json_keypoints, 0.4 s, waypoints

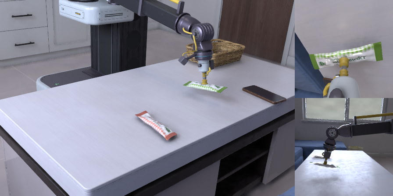R 86 899 60, 1 21 -98, 3 -98 -21, 0. Camera 1067 1657 528, -62 -68 -40, -75 66 5
{"arm": {"points": [85.5, 873.3, 177.1, 86.0, 908.6, 62.0, 86.5, 889.1, 57.7]}}

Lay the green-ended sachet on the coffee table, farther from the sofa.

{"arm": {"points": [134.0, 742.3, 215.6, 141.4, 819.7, 123.6, 142.3, 803.3, 112.1]}}
